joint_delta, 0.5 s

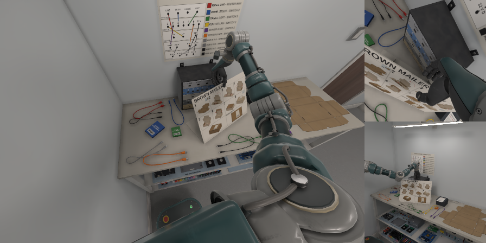R joints 55 46 -23 62 52 -98 -19, 580 -442 272, -42 -10 -90, 88 21 -43, 43, tips 15 18 124, 21 76 125, 4 76 125, -12 77 122, -27 79 109. Torso joints 826. Base. Camera 121 -33 737, 53 -21 -82, -37 -93 0

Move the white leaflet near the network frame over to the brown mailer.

R445514515530512523507501t500500500i500500500m500499500r500500500
